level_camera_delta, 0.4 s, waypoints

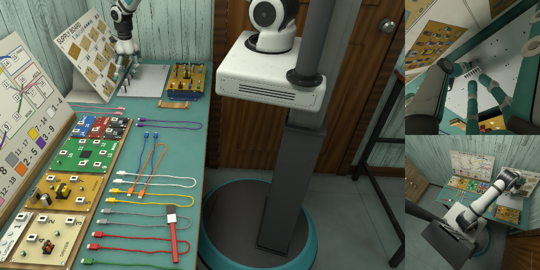R -322 627 1256, 0 100 0, 100 0 -5, 23, tips 0 -20 147, 113 -37 129, 11 16 147, -11 16 147, -111 -36 131. Base. Camera 1461, 1 62 78, 100 -1 0

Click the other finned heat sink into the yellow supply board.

R500511499500500500499i500500500m499499499r501499499l499500499
